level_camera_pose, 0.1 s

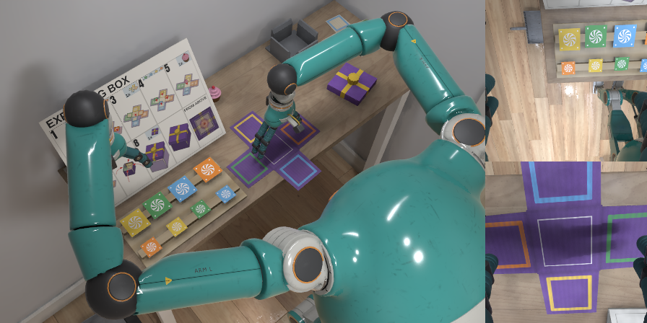R 93 1166 795, 1 100 0, -75 1 -66, 126, tips 0 -75 146, 12 74 147, -12 74 147. L -265 944 536, 0 100 0, 83 0 56, 126, tips 0 75 145, 12 -74 147, -12 -74 147. Base. Camera 2021, 0 85 52, 100 0 0
R523792449501600500425501434126t500500500i500500500m500500500 L434736384500600500583500556126t500500500i500500500m500500500 B500500500

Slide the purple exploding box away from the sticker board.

R523795450501600500425501434126
